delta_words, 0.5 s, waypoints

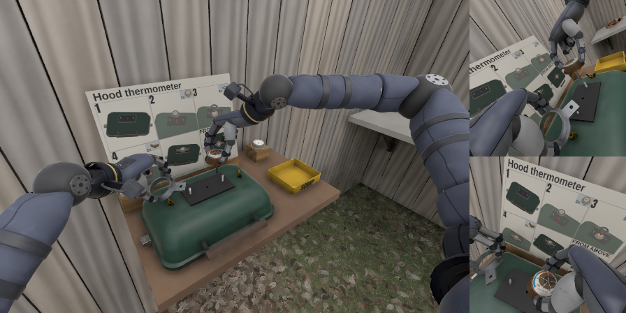R -44 306 509, -32 93 -21, -60 -2 80, 42, tips 15 16 124, 23 73 126, 6 74 125, -10 43 56, -22 41 51. L -181 356 428, 21 91 37, -22 41 -89, 53, tips 15 -14 125, 24 -80 126, 6 -83 126, -10 -43 56, -22 -42 51. Camera 486, 1 53 85, 100 -2 0

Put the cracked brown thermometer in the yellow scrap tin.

R right 164 down 30 away 87 tipaway 23 ccw 14 tipright 20 close 15t501514498i499493499m500494498r500500500l501500501 L right 1 away 1 tipaway 0 close 15t501480497i500505500m500515497r500500500l500500500
